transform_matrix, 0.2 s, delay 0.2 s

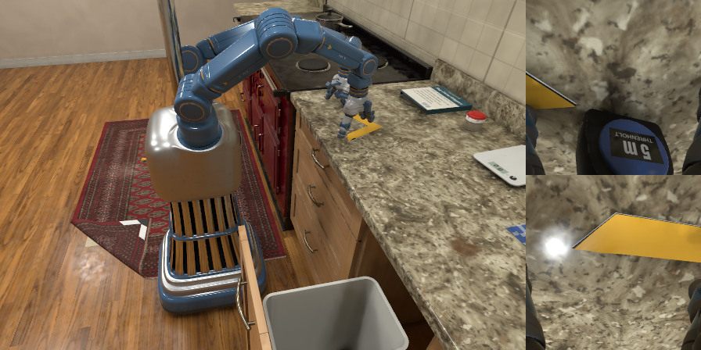R 559 -230 973, 9 5 -99, 86 50 10, 115, tips 0 -72 116, 15 70 117, -15 70 117. L 602 6 941, -3 6 -100, -39 92 6, 115, tips 0 72 115, 15 -70 117, -15 -71 117. Camera 46 -1188 1548, 15 78 -61, 98 -20 -1
right matrix: -0.503 0.860 0.089 0.559 0.865 0.500 0.054 -0.230 0.002 0.105 -0.995 0.973; gripper: 0.115; thumb: 0.000 -0.072 0.116; index: 0.015 0.070 0.117; middle: -0.015 0.070 0.117
left matrix: -0.919 -0.393 -0.027 0.602 -0.394 0.917 0.057 0.006 0.003 0.064 -0.998 0.941; gripper: 0.115; thumb: 0.000 0.072 0.115; index: 0.015 -0.070 0.117; middle: -0.015 -0.071 0.117

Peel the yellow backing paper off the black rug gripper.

right matrix: -0.502 0.860 0.089 0.559 0.865 0.500 0.054 -0.230 0.002 0.104 -0.995 0.972; index: 0.015 0.070 0.118
left matrix: -0.933 -0.359 -0.027 0.592 -0.360 0.931 0.066 -0.006 0.001 0.071 -0.997 0.936; thumb: 0.000 0.071 0.116; middle: -0.015 -0.070 0.117
